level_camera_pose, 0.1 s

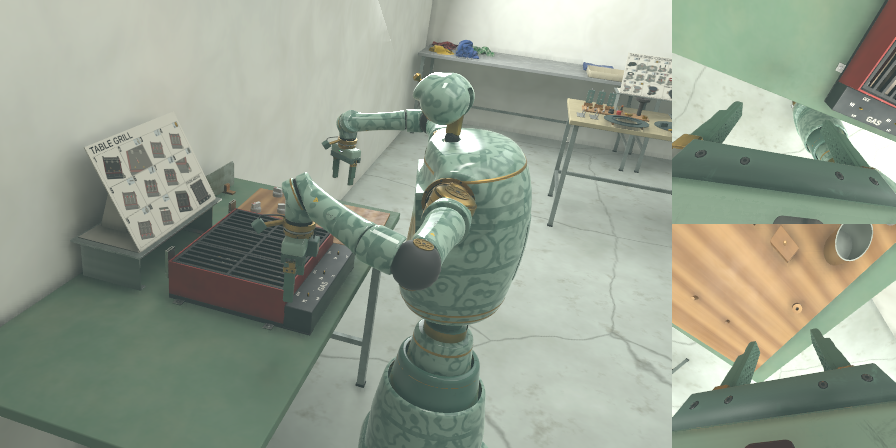R 102 793 2120, -1 100 0, -66 -1 75, 72. L -25 691 1175, -1 100 0, 14 0 99, 110. Base. Camera 925, 4 42 91, 100 -10 0
R525698780499600500434499575072 L494673544499600500514500599110 B500500500

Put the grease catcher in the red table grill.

B481465543
